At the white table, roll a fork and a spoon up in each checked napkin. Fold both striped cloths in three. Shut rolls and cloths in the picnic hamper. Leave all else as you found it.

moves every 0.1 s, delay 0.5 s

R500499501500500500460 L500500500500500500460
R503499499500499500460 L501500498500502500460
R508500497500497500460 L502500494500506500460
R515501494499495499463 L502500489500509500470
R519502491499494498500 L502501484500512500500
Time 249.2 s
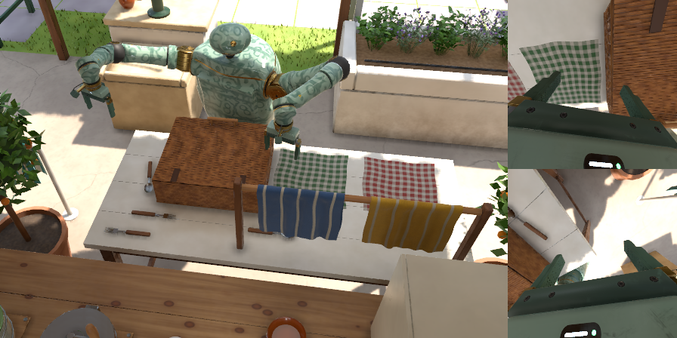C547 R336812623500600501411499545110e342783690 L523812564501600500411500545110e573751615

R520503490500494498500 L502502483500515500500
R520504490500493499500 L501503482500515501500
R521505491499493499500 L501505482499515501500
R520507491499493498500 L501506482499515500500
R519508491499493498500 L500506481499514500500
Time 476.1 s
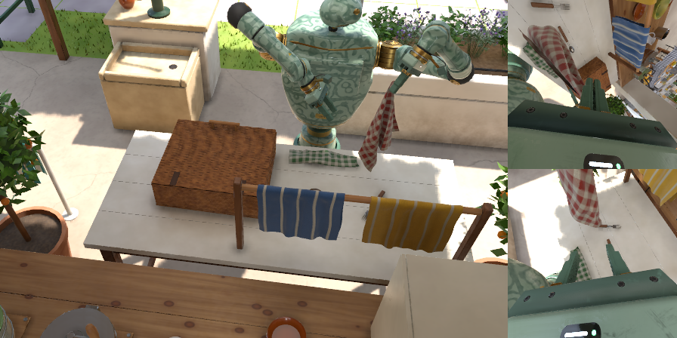C547 R569783584562573471467490406049e483710638 L612742566449581472442443441002e684748608

hold
hold
hold
hold
hold
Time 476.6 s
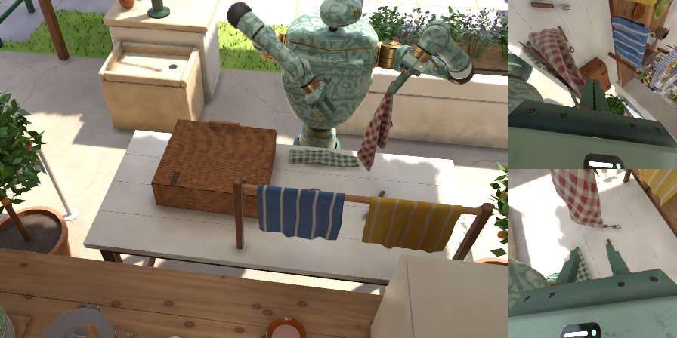C547 R569783584562573471467490406049e483710638 L612742566449581472442443441002e684748608

hold
hold
hold
hold
hold
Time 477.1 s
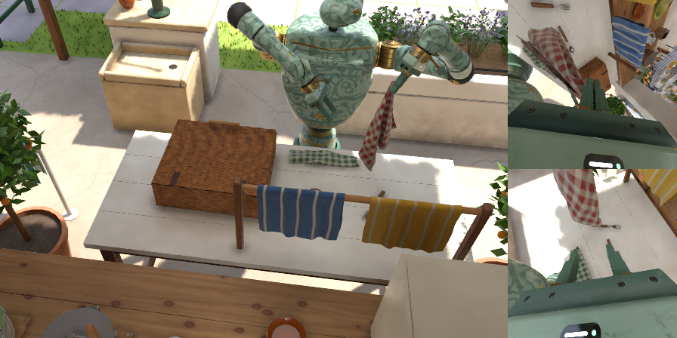C547 R569783584562573471467490406049e483710638 L612742566449581472442443441002e684748608

hold
hold
hold
hold
hold
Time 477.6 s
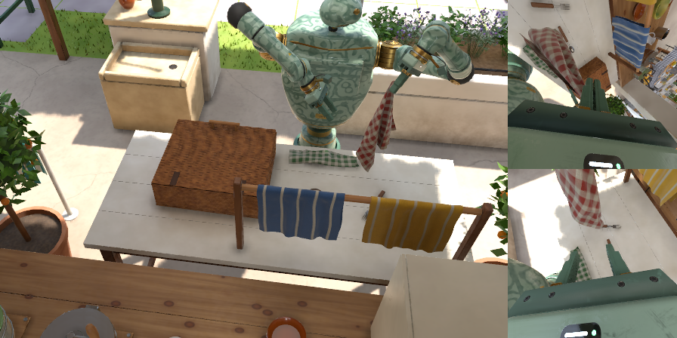C547 R569783584562573471467490406049e483710638 L612742566449581472442443441002e684748608

hold
hold
hold
hold
hold
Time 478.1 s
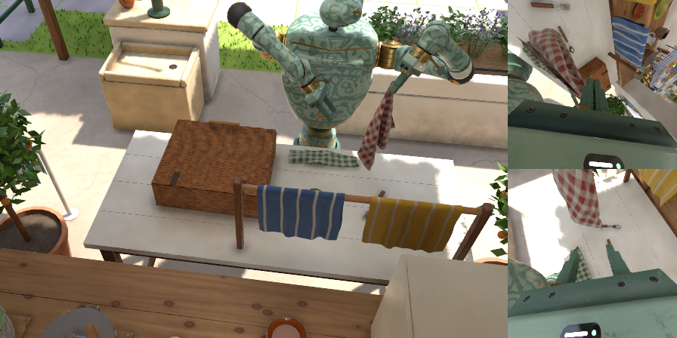C547 R569783584562573471467490406049e483710638 L612742566449581472442443441002e684748608

hold
hold
hold
hold
hold
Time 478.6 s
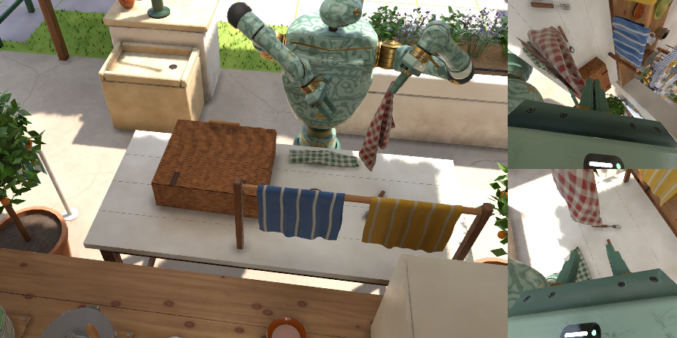C547 R569783584562573471467490406049e483710638 L612742566449581472442443441002e684748608

hold
hold
hold
hold
hold
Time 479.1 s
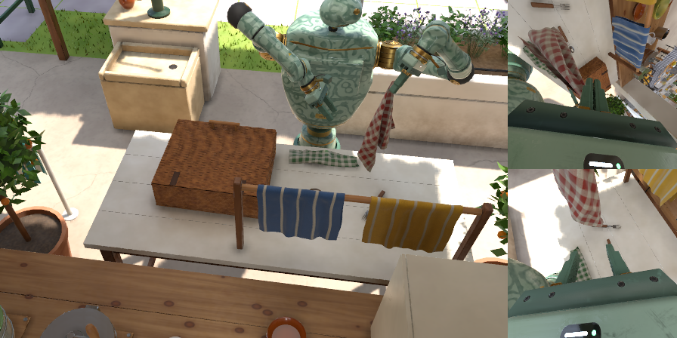C547 R569783584562573471467490406049e483710638 L612742566449581472442443441002e684748608

hold
hold
L500499500498504499500
L500499500496508498500
L500500501494511496500
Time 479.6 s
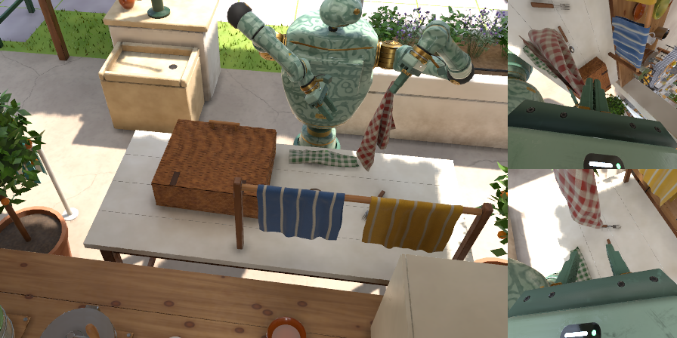C547 R569783584562573471467490406049e483710638 L612742566449581472442443441002e684748608

L500499501492513495500
L500499501491514494500e494503494
L500499500492515494500
L500499500492515494500
L500499500491515494500
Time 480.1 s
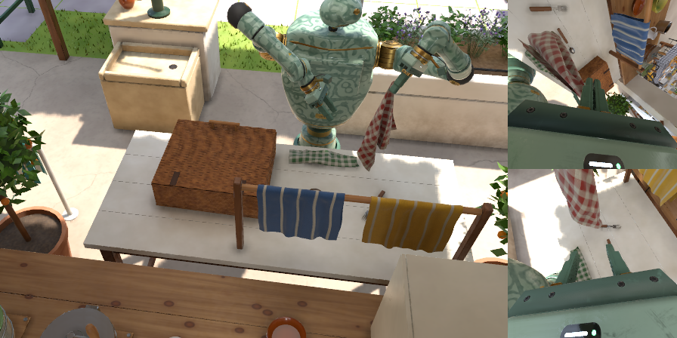C547 R569783584562573471467490406049e483710638 L612742566449581473437443448002e684749607

L500499501491515495500
L500499501492514495500
L501499500491514494500
L501499500491515494500
L500499501492515494500
